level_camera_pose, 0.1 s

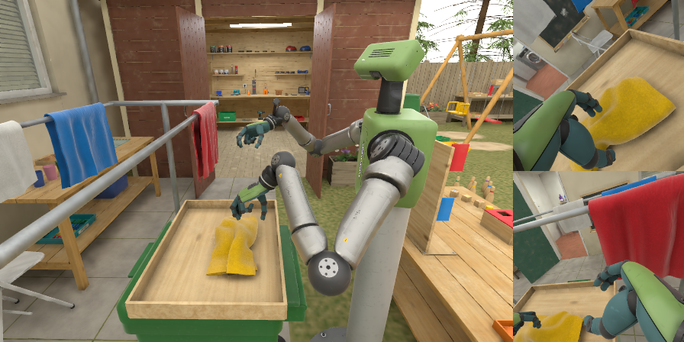R -34 291 1064, -21 60 -77, -98 -7 21, 51, tips 15 14 124, 23 79 125, 6 80 125, -10 40 66, -22 39 60. L -25 460 786, 0 100 0, 99 0 -15, 65, tips 15 -7 124, 24 -87 125, 6 -87 125, -10 -40 66, -22 -39 59. Camera 1473, 0 36 93, 100 1 0
R491573516479560423402493521051t500500500i500500500m500500500r500500500l500500500 L494615446500600500599500485065t500500500i500500500m500500500r500500500l500500500

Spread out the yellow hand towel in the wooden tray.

R493575517474548416404495527051l500500499 L493619459500600500600500491065r500500501
